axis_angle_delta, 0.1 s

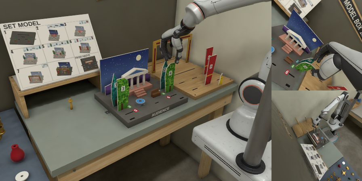R 514 44 1020, 6 -20 -98, 99 16 3, 38, tips 21 37 177, 34 96 178, 9 96 178, -14 57 94, -30 55 85. Base. Camera -344 761 1436, 76 -44 -48, -50 -86 1

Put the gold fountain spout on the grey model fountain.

position: 0.6 3.0 3.6; rotation: 0.49 -0.15 -0.86 3.9; gripper: 3.8; thumb: 0.0 0.0 0.0; index: 0.0 0.0 0.0; middle: 0.0 0.0 0.0; ring: 0.0 0.0 0.0; little: 0.0 0.0 0.0
base: 0.0 0.0 0.0
